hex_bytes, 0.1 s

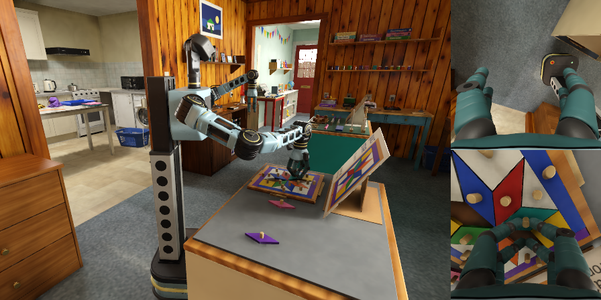R 338 462 1038, 1 100 1, 92 -1 39, 7, tips 19 -11 130, 19 12 130, -19 5 129, -19 -7 128. L 177 244 1636, 0 100 0, -6 0 -100, 112, tips 19 66 131, 19 -66 131, -19 -66 131, -19 66 131. Base. Camera 504, 0 31 95, 100 0 0

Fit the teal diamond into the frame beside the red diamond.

800800800800800800FFF8007E780E8008208108008088148007F180A800800800800800800000800800800800800800800800800800800800800800800
